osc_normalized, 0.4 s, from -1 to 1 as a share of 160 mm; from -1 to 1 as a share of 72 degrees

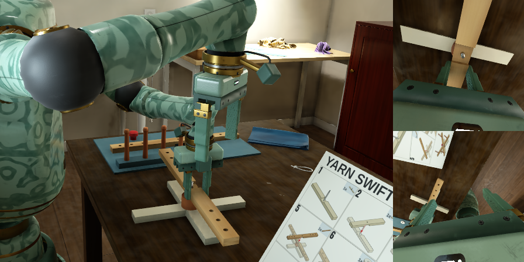R 419 -380 317, 0 0 -100, -66 -75 1, 110. L 468 -104 73, 1 1 -100, 99 10 1, 36. Base. Camera 194 -1036 585, 26 90 -34, 97 -25 5

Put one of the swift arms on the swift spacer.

[0.000, 0.000, 0.000, 0.000, 0.000, 0.000, -1.00, 0.000, -0.004, -0.061, 0.000, 0.000, 0.000, 0.53, 0.000, 0.000, 0.000]
